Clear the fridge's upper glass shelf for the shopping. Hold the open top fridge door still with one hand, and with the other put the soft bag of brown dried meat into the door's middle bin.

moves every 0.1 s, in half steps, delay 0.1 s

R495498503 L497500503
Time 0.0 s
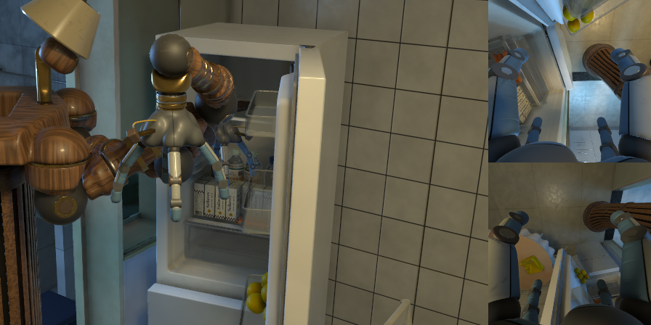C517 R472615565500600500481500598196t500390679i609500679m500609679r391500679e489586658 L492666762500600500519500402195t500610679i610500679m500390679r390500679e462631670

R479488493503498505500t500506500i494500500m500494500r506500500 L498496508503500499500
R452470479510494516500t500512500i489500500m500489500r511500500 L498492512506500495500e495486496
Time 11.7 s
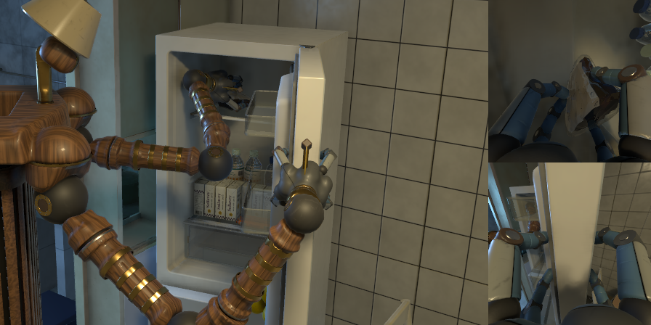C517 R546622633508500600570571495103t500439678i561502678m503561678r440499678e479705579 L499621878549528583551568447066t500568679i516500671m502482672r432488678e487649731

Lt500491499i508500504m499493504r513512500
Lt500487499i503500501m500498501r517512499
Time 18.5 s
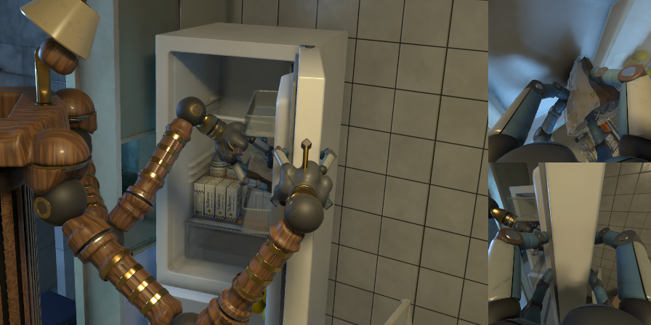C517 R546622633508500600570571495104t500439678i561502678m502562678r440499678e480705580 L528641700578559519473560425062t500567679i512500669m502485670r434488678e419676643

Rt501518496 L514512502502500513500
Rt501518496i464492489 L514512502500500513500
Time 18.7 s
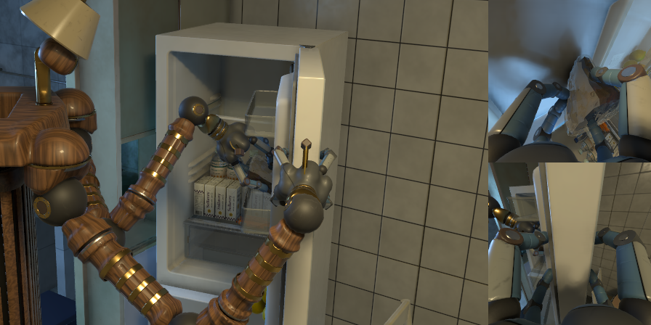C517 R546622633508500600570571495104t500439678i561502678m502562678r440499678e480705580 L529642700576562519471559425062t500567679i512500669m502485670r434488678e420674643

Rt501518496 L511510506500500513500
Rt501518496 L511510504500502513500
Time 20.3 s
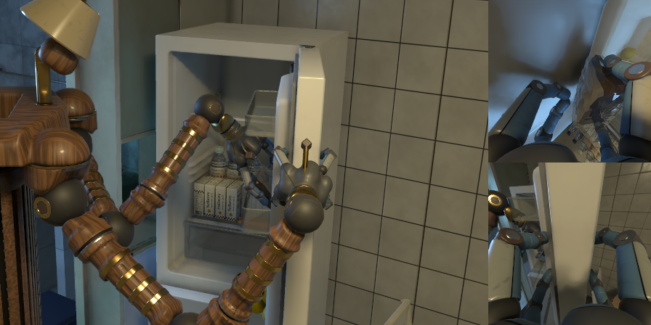C517 R546622633508500600570571495104t500439678i561502678m502562678r440499678e480705580 L533646699568570519464556425090t500597679i511500669m499488669r407497679e425670644

Rt501518496 Lt500505499r494507499
Rt501518496 Lt500504500r492507499
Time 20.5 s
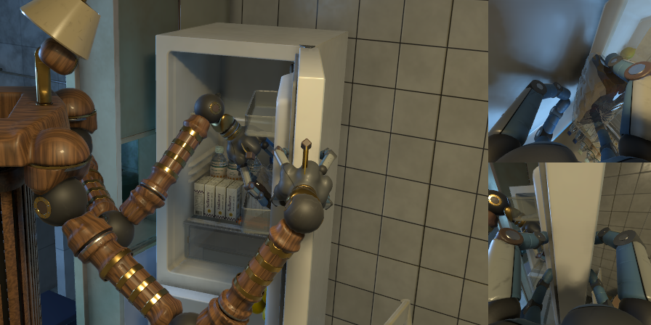C517 R546622633508500600570571495104t500439678i561502678m502562678r440499678e480705580 L533646699568570519463556425093t500601679i511500669m499488669r406497680e425670644

Rt501518496 Lt500504500r491507498
Rt501518496 Lr489507497
Rt501518496 L492498504499500497500r489507497
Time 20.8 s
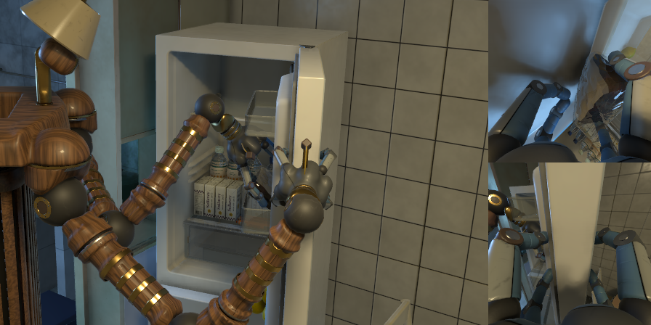C517 R546622633508500600570571495104t500439678i561502678m502562678r440499678e480705580 L534646699568570519463556426099t500606679i511500669m499488669r405499680e425670644

Rt501518496 L488490505497504489500
Rt501518496 L484484505495508482500r489506497
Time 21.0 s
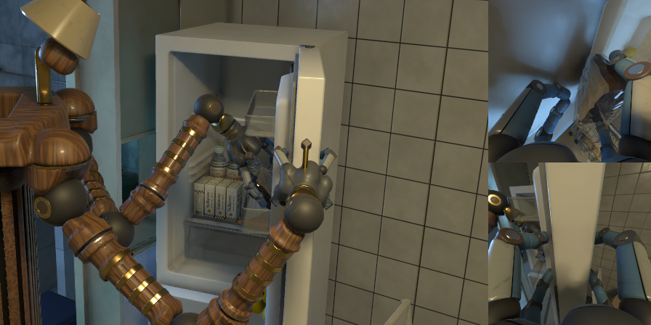C517 R546622633508500600570571495104t500439678i561502678m502561678r440499678e480705580 L534645699570569518463557426099t500606679i511500669m499488669r403500679e425670644

Rt501518496 L482480505493512475500r489505497
Rt501518496 L482478505494514473500r490502497
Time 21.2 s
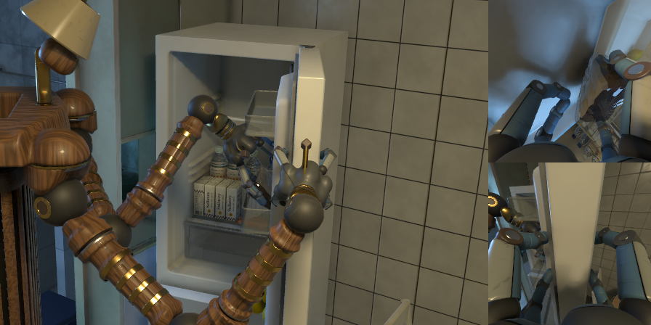C517 R546622633508500600570571495104t500439678i561502678m502562678r440499678e480705580 L532642699578561513465559427099t500606679i511500669m499488669r399503679e422674644

Rt501518496 L484478505494514473500r493499498e479524500
Rt501518496 L481480507494514479500r499495500
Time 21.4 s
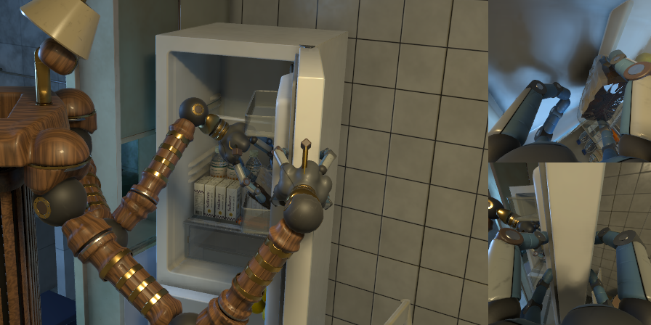C517 R546622633508500600570571495104t500439678i561502678m502562678r440499678e480705580 L531640699584553507467561428099t500606679i511500669m499488669r393504677e420676644

Rt501518496 L468482507497514491500r506495502
Rt501518496 L458484506497516501500r507498502
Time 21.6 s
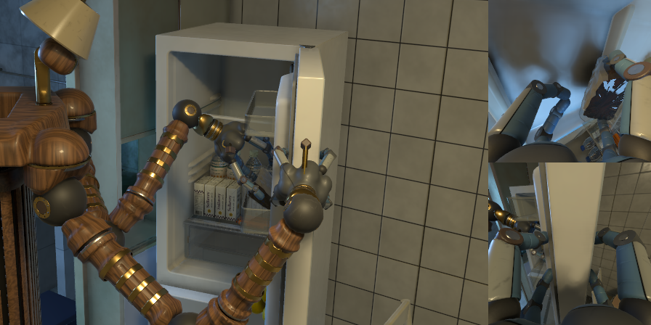C517 R546622633508500600570571495104t500439678i561502678m502562678r440499678e480705580 L529638699587550503467562429099t500606679i511500669m499488669r393500677e419677644

Rt501518496 L458488506500514508500e520484504
Rt501518496 L475494505r503501501
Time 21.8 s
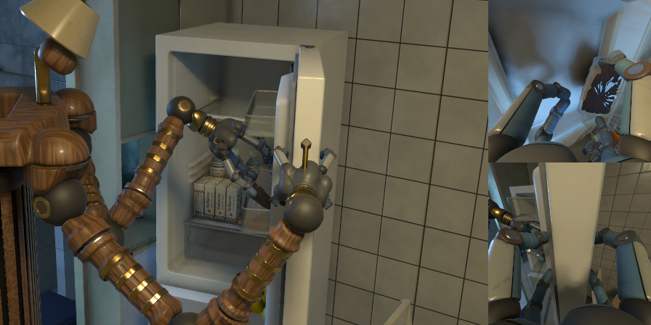C517 R546622633508500600570571495104t500439678i561502678m502562678r440499678e480705580 L525637698586551498462561430098t500606679i511500669m499488669r398499679e419675643

Rt501518496 L492500506
Rt501518496
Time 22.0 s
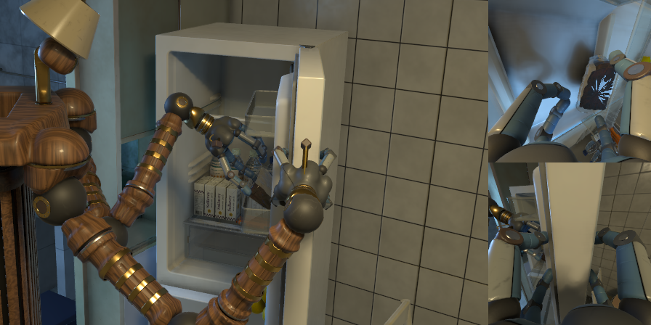C517 R546622633508500600570571495104t500439678i561502678m502562678r440499678e480705580 L523636699585553496460560431098t500606679i511500669m499488669r400500679e421674644

R494498505500500500500t501518496
Rt501518496i464491489
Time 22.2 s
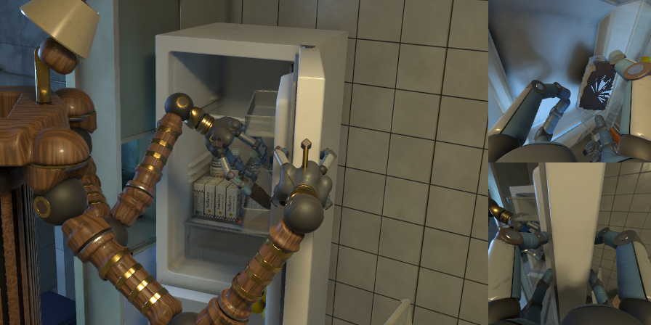C517 R546622633508500600570571495104t500439678i561502678m502562678r440499678e480705580 L523637699585553496459560431098t500606679i511500669m499488669r400500679e421674644

R496498505t501518496
Rt501518496
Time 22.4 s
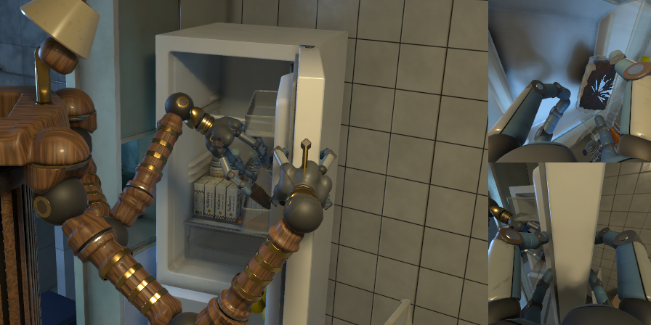C517 R546622633508500600570571495104t500439678i561502678m502562678r440499678e479705580 L523637699585553497460560431098t500606679i511500669m499488669r400500679e421674644

Rt501518496
Rt501518496 L495498503
Rt501518496 L491498503501502504500
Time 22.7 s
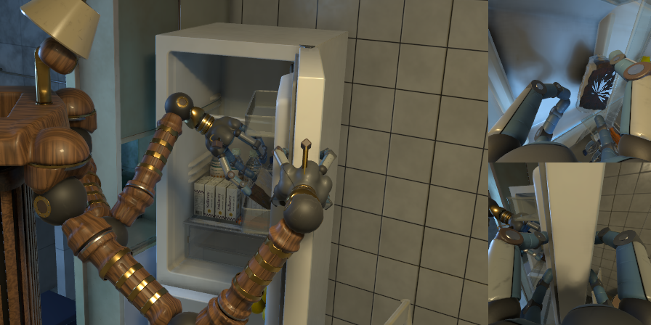C517 R546622633508500600570571495104t500439678i561502678m502562678r440499678e480705579 L523637699585553497459560431098t500606679i511500669m499488669r400500679e421674644

Rt501518496 L486500504500502508500
Rt501518496 L486500504500502508500
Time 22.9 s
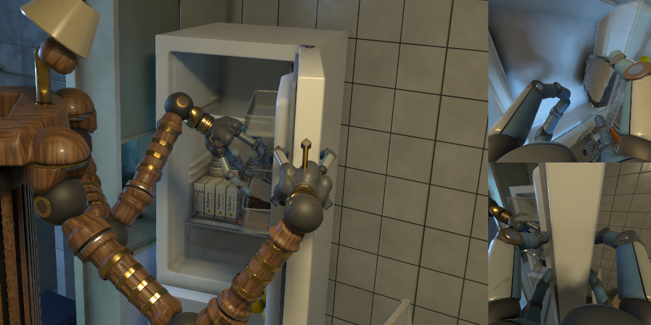C517 R546622633508500600570571495104t500439678i561502678m502562678r440499678e479705579 L522637699584554496458560432098t500606679i511500669m499488669r400500679e421673644

Rt501518496 L487500502500504508500t500501500e518492508
Rt501518496 L489502503501504511500e522496509
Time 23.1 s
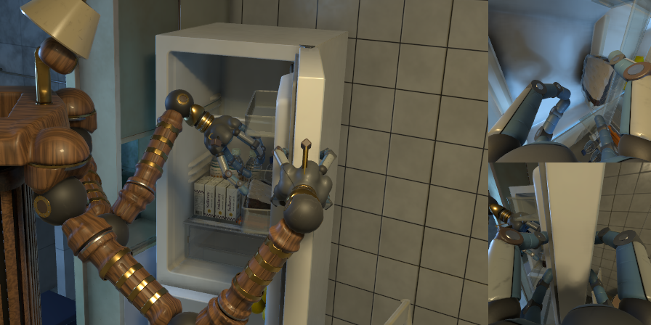C517 R546622633508500600570571495104t500439678i561502678m502562678r440499678e479705579 L521637699582557495455558432098t500605679i511500669m499488669r400500679e423671644

Rt501518496 L492506504501502511500e518494508
Rt501518496 L495508503501500511500t500499500
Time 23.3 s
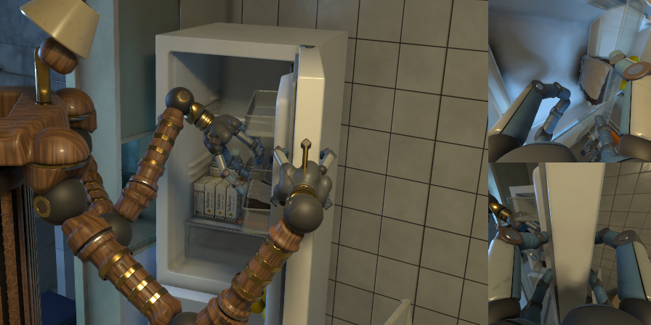C517 R546622633508500600570571495104t500439678i561502678m502562678r440499678e479705579 L520637699580560494453557433099t500606679i511500669m499488669r400500679e424671644

Rt501518496 L497510503500500508500
Rt501518496 L497510503500500508500
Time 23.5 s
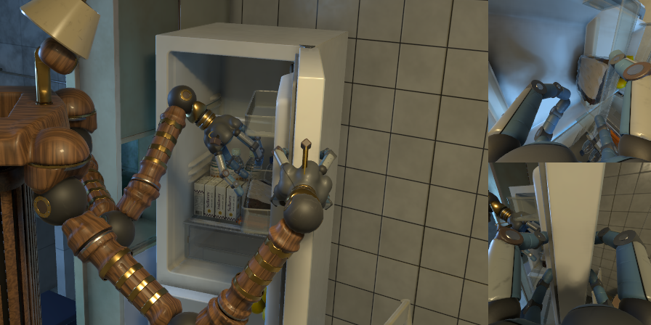C517 R546622633508500600570571495104t500439678i561502678m502562678r440499678e480705579 L520638698577563495450555433099t500606679i511500669m499488669r400500679e426670645

Rt501518496 L497508503501500509500
Rt501518496 L497508503500500508500
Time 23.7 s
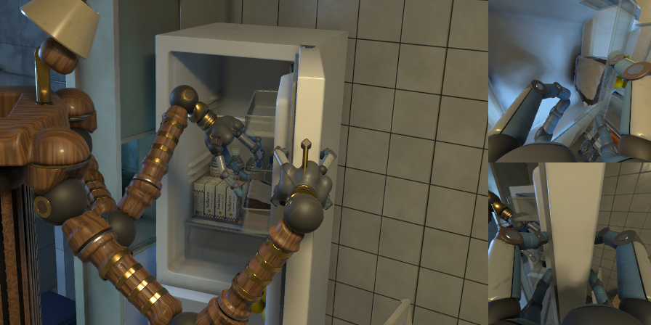C517 R546622633508500600570571495104t500439678i561502678m502562678r440499678e480705579 L520640698575565495449554433098t500605679i511500669m499488669r400500679e426670645

Rt501518496 L497508503500500506500
Rt501518496 L497508503500500506500
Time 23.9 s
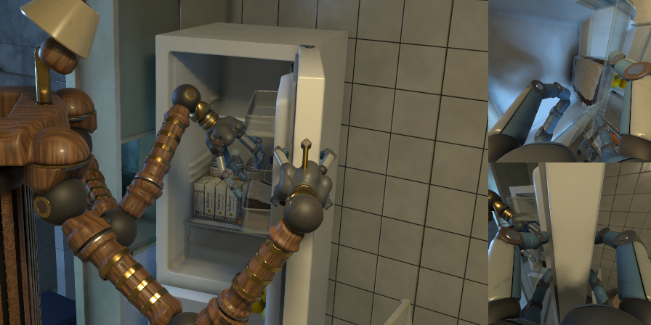C517 R546622633508500600570571495104t500439678i561502678m502562678r440499678e480705579 L520641698573568495447552433098t500605679i511500669m499488669r400500679e427669645

Rt501518496 L497510503500500506500
Rt501518496 L498510506501500504500
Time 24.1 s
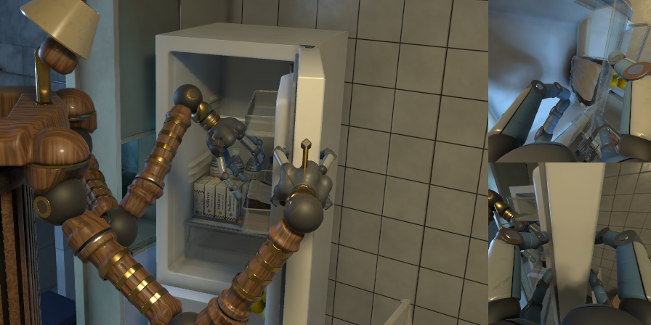C517 R546622633508500600570571495104t500439678i561502678m502562678r440499678e480705579 L520642698571570495445550433098t500605679i511500669m499488669r400500679e428669645

Rt501518496 L498510506501500504500e497494497
Rt501518496 L497510503e490488493
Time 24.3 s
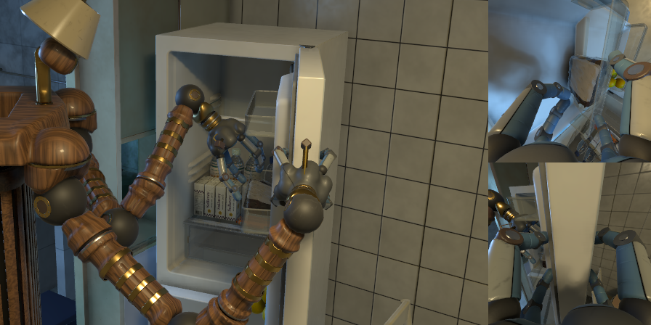C517 R546622633508500600570571495104t500439678i561502678m502562678r440499678e480705579 L520643698570571495445550433098t500605679i511500669m499488669r400500679e428669646

Rt501518496 L497508501499500504500e494492494
Rt501518496 L497508503e497498497
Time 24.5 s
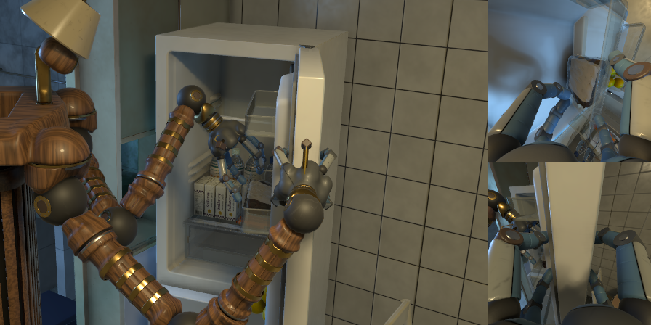C517 R546622633508500600570571495104t500439678i561502678m502562678r440499678e479705579 L521645699569572495444549433098t500605679i511500669m499488669r400500679e427667644

Rt501518496m486465489 L497510503501500503500
Rt501518496 L497510503501500503500
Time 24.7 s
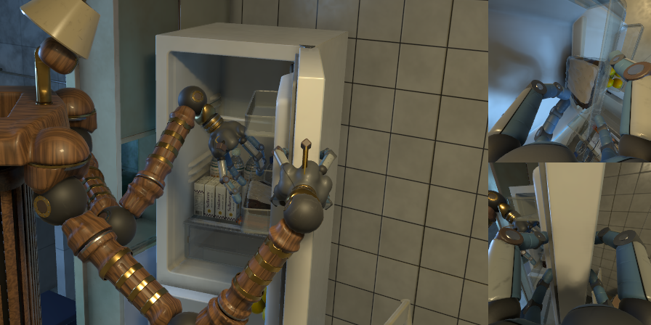C517 R546622633508500600570571495104t500439678i561502678m502562678r440499678e479705579 L521646699568573495443548433098t500605679i511500669m499488669r400500679e426667644

Rt501518496 L497508503
Rt501518496 L497510503499500502500
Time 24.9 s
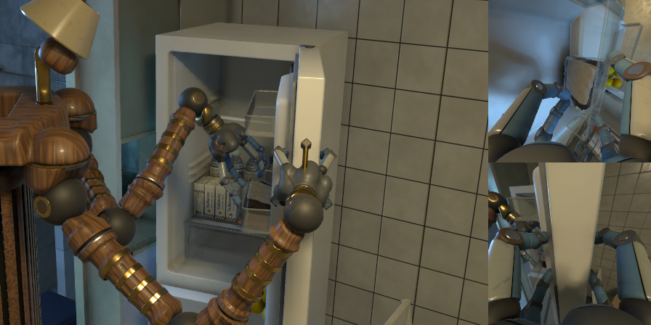C517 R546622633508500600570571495104t500439678i561502678m502562678r440499678e480705579 L521647698568574495443548434098t500605679i511500669m499488669r400500679e426668644

Rt501518496 L497510503499500504500
Rt501518496 L497510503
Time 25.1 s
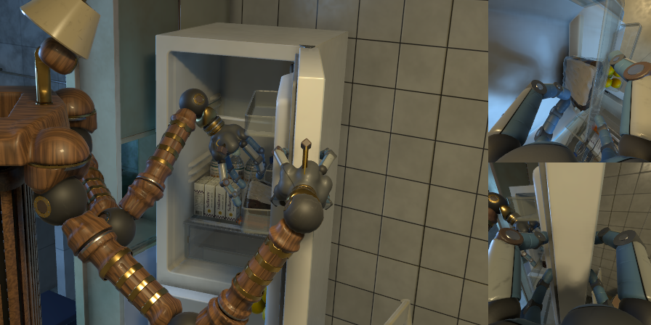C517 R546622633508500600570571495104t500439678i561502678m502562678r440499678e480705579 L521649698567574495442547433098t500605679i511500669m499488669r400500679e426668644

Rt501518496 L497508503501500503500
Rt501518496 L497508503501500503500
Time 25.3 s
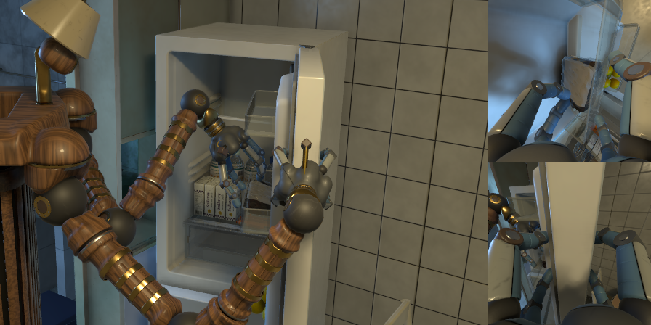C517 R546622633508500600570571495104t500439678i561502678m502562678r440499678e480705579 L521650698566575495442547433098t500605679i511500669m499488669r400500679e426669645

Rt501518496 L497510503499500502500
Rt501518496 L497510503499500502500
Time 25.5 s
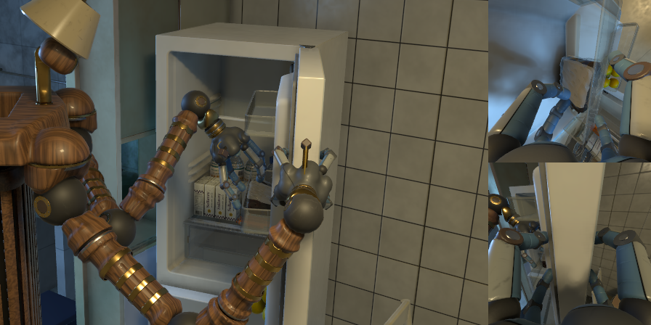C517 R546622633508500600570571495104t500439678i561502678m502562678r440499678e480705579 L521651698565576496442547434098t500605679i511500669m499488669r400500679e426669645

Rt501518496
Rt501518496 L497500503
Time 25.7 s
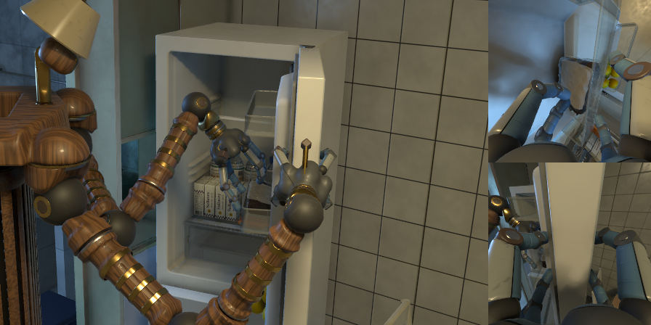C517 R546622633508500600570571495104t500439678i561502678m502562678r440499678e480705579 L521652698565576496441546433098t500605679i511500669m499488669r400500679e426670645

Rt501518496
Rt501518496
Rt501518496
Rt501518496
Rt501518496
Rt501518496 L497500503
Rt501518496
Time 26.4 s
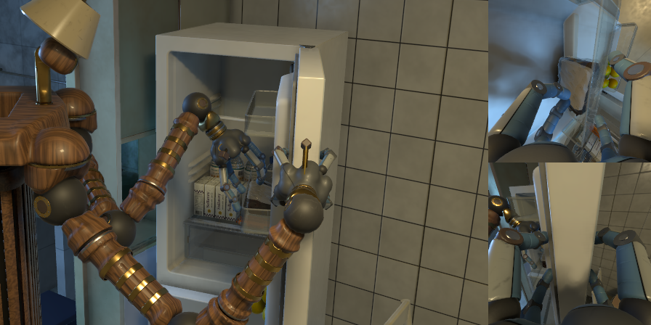C517 R546622633508500600570571495104t500439678i561502678m502562678r440499678e480705579 L521652698565576496441546433098t500605679i511500669m499488669r400500679e426670645

Rt501518496
Rt501518496
